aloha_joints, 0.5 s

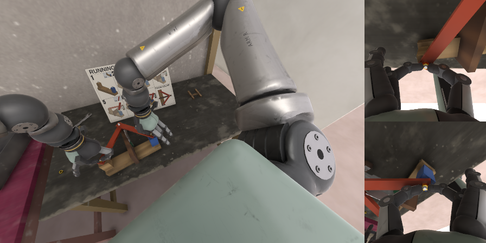R joints 121 29 -119 124 -65 15 -35, 431 -126 112, 0 0 -100, -80 -59 0, 8, tips 0 -14 129, 23 85 142, 0 12 131, -23 88 141. L joints 123 20 -125 117 -56 17 -106, 458 93 101, 0 0 -100, -31 -95 0, 7, tips 0 13 129, 23 -85 141, 0 -11 131, -23 -84 142. Torso joints 686. Base. Camera 114 -48 586, 48 -39 -79, -63 -78 0
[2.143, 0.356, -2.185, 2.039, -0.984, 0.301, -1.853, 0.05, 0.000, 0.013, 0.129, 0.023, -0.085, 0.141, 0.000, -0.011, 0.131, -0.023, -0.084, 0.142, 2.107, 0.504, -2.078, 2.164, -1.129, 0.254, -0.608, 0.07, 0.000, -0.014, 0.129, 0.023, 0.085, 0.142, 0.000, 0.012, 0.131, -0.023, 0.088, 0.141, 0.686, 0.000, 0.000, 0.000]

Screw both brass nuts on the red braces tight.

[2.142, 0.357, -2.185, 2.041, -0.984, 0.300, -1.849, 0.00, 0.000, -0.012, 0.107, 0.023, -0.078, 0.146, 0.000, 0.026, 0.092, -0.023, -0.078, 0.145, 2.053, 0.523, -2.015, 2.157, -1.193, 0.237, 0.279, 0.00, 0.000, 0.011, 0.107, 0.023, 0.078, 0.145, 0.000, -0.026, 0.092, -0.023, 0.088, 0.140, 0.686, 0.000, 0.000, 0.000]
